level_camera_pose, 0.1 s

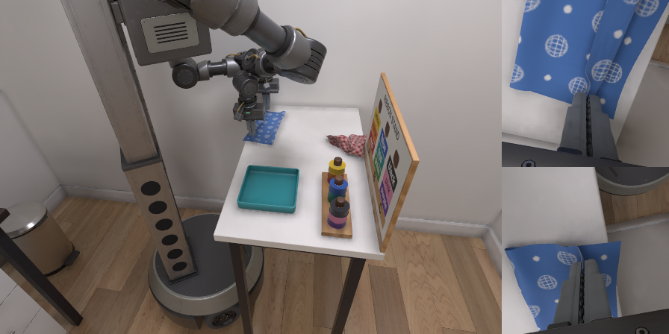R -31 631 989, 5 99 12, -98 3 19, 2. L 35 631 1190, 4 100 2, -98 4 18, 2. Base. Camera 1451, -4 63 77, 100 6 0
R492658497505599512402503519002 L509658548504600502402504518002 B500500500

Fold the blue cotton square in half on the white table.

R493655497508599512402506519000 L510655547507600502402506518005
